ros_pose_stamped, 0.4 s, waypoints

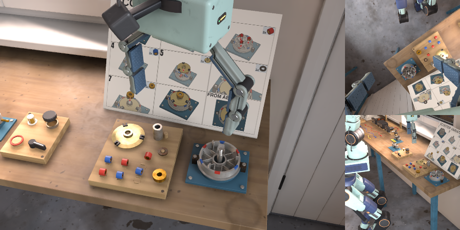R 380 -207 1084, 0 0 -100, 0 100 0, 138. Camera 86 -389 1415, 59 40 -71, 55 -84 -1
pose: {position: {x: 0.3798, y: -0.2068, z: 1.0844}, orientation: {x: 0.000, y: 1.000, z: 0.000, w: 0.000}}
gripper: {position: 0.1380}

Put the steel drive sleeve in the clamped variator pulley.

pose: {position: {x: 0.3921, y: -0.1936, z: 1.0704}, orientation: {x: 0.000, y: 1.000, z: 0.000, w: 0.000}}
gripper: {position: 0.0980}
